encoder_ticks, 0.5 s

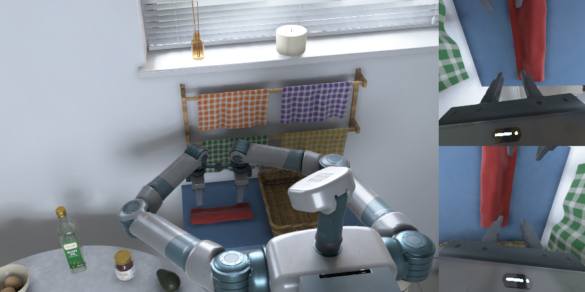R joints 85 -7 -87 60 73 -85 -23, 715 147 64, 22 2 -98, 98 0 22, 49. L joints 77 44 -74 89 71 -88 -46, 720 308 65, 22 1 -98, -98 0 -22, 49. Torso joints 614. Base. Camera -752 311 1364, 81 -5 -58, -10 -99 -5
3019,1970,1063,2729,2876,1081,1786,49,2929,2543,1205,3064,2860,1043,1519,49,614,0,0,2048

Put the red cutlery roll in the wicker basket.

2966,2059,1157,2855,2964,1112,1800,64,2985,2479,1120,3092,2873,863,1609,65,615,0,0,2048
